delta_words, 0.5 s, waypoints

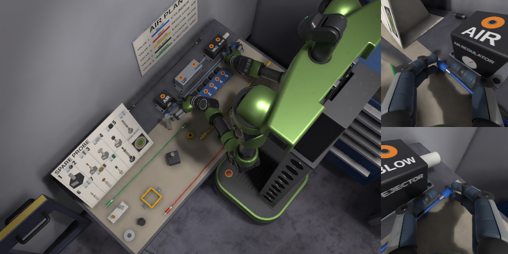R 181 1842 1146, 8 50 86, 94 -32 9, 25, tips 0 -22 145, 12 21 146, -12 21 147. L -146 1842 770, -84 50 -21, -5 32 95, 26, tips 0 22 146, 12 -21 147, -12 -21 147. Base. Camera 1862, -2 94 35, 100 2 0

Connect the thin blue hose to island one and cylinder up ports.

R right 12 down 3 near 9 cw 17 open 1t500500501i500500500m500500500 L right 9 down 2 near 10 ccw 17 open 1t500500500i500500500m500501500 B500500500
